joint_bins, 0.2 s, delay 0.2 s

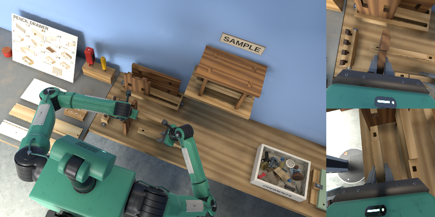R joints 20 39 -23 118 -107 91 -44, 482 -183 72, 3 55 -83, 100 -5 1, 22. L joints 68 22 -77 114 -133 99 81, 542 9 135, 43 -3 -90, -6 -100 0, 18. Torso joints 685. Base. Camera -134 -253 1541, 48 6 -88, 29 -95 9

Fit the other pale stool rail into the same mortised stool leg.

130 125 125 128 126 128 131 0 128 128 128 128 128 128 128 0 128 128 128 128
